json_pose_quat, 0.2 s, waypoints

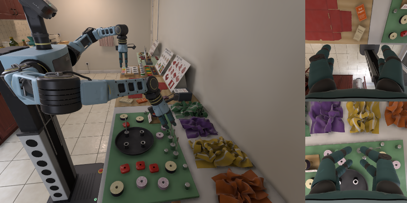R 622 -249 1026, 48 -3 -87, -6 -100 0, 18, tips 19 -17 131, 19 17 131, -19 17 131, -19 -17 131. L 402 304 1170, 0 0 -100, 0 -100 0, 112, tips 19 66 131, 19 -66 131, -19 -66 131, -19 66 131. Base. Camera 455 -787 1444, 13 87 -48, 99 -14 2
{"right": {"position": [0.622, -0.249, 1.026], "rotation": [0.006, 0.968, -0.031, 0.250], "gripper": 0.018, "thumb": [0.019, -0.017, 0.131], "index": [0.019, 0.017, 0.131], "middle": [-0.019, 0.017, 0.131], "ring": [-0.019, -0.017, 0.131]}, "left": {"position": [0.402, 0.304, 1.170], "rotation": [0.001, 1.000, 0.000, 0.000], "gripper": 0.112, "thumb": [0.019, 0.066, 0.131], "index": [0.019, -0.066, 0.131], "middle": [-0.019, -0.066, 0.131], "ring": [-0.019, 0.066, 0.131]}, "base": [0.000, 0.000, 0.000]}

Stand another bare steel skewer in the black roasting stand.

{"right": {"position": [0.655, -0.265, 1.016], "rotation": [0.001, 0.967, -0.007, 0.256], "thumb": [0.019, -0.016, 0.131]}, "left": {"rotation": [0.001, 1.000, 0.000, -0.001]}}
